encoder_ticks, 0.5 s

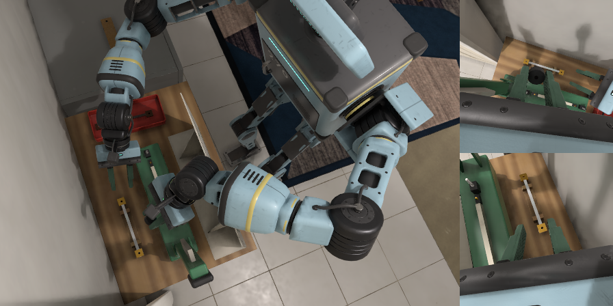R joints 87 25 -76 77 -100 47 -27, 624 -28 122, 33 60 -73, 93 -34 14, 36. L joints 139 26 -120 96 -97 57 67, 608 127 291, 54 -3 -84, -10 -99 -3, 25. Torso joints 464. Base. Camera 637 288 1264, -27 -19 -94, -83 55 12
3032,2336,1184,2929,906,2587,1738,36,3626,2348,685,3146,947,2702,2809,25,464,0,0,2048

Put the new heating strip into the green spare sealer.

2992,2247,1206,2748,1012,2574,1457,36,3626,2349,685,3146,947,2702,2810,0,464,0,0,2048
